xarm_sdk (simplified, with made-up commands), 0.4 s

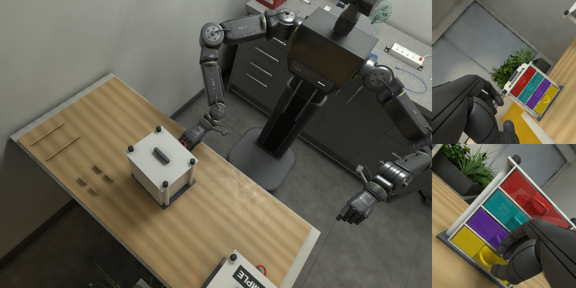R 655 -206 81, 50 -5 -86, 86 -8 50, 16, tips 13 25 105, 17 53 105, 3 53 105, -10 54 102, -23 56 91. L 593 353 257, 52 -2 -86, -81 30 -50, 15, tips 14 -20 90, 14 -59 92, 6 -37 62, -8 -34 55, -18 -33 50. Base. Camera 1061 98 1010, -47 -22 -85, -61 78 14
right.set_servo_cartesian([655.3, -206.2, 80.6, 149.7, 0.1, 84.9])
right.set_gripper_position(166)
right.move_thumb(12.8, 24.8, 104.6)
right.move_index(17.5, 53.4, 105.2)
right.move_middle(3.4, 53.1, 105.0)
right.move_ring(-10.3, 54.0, 101.9)
right.move_little(-23.2, 55.5, 91.5)
left.set_servo_cartesian([593.5, 353.1, 257.1, -149.9, 8.0, -105.5])
left.set_gripper_position(156)
left.move_thumb(14.0, -20.2, 90.4)
left.move_index(14.3, -58.7, 91.6)
left.move_middle(5.6, -36.6, 61.9)
left.move_ring(-8.1, -34.1, 55.4)
left.move_little(-18.3, -32.6, 50.2)
base.move(0.0, 0.0, 0.0)

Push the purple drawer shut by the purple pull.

right.set_servo_cartesian([611.5, -201.7, 87.2, 149.9, 0.1, 85.0])
right.set_gripper_position(366)
right.move_thumb(12.8, 14.1, 104.6)
right.move_index(17.5, 65.2, 105.6)
right.move_middle(3.5, 65.4, 105.7)
right.move_ring(-10.3, 63.3, 101.9)
right.move_little(-23.2, 66.8, 91.5)
left.set_servo_cartesian([594.2, 353.1, 256.8, -149.9, 8.0, -105.5])
left.set_gripper_position(157)
left.move_thumb(14.1, -19.5, 90.1)
left.move_index(14.0, -58.8, 91.4)
left.move_middle(5.6, -36.6, 62.0)
left.move_ring(-8.1, -34.1, 55.5)
left.move_little(-17.7, -33.0, 49.7)
